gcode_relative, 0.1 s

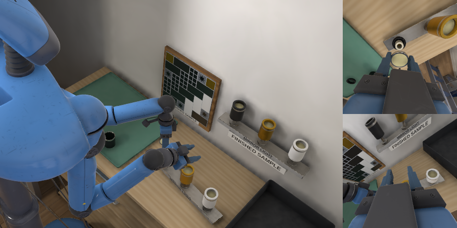R 470 -358 319, 87 -16 -46, -30 -92 -25, 42. L 519 -168 178, -3 -8 -100, -69 -72 8, 47. Base. Camera -364 -881 1573, 54 42 -73, 68 -73 8

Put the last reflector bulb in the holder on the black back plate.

T1 G91 G1 X-0.2 Y-14.2 Z7.9 A-3.4 B-0.9 C-2.1 S41.6
T2 G91 G1 X0.5 Y-1.0 Z-2.1 A1.1 B-0.5 C-0.7 S41.1
